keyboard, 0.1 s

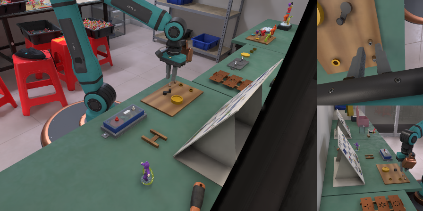R 89 511 976, 0 100 0, -79 0 61, 20. Camera 570, 4 57 82, 100 -6 0

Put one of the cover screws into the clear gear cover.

> f2
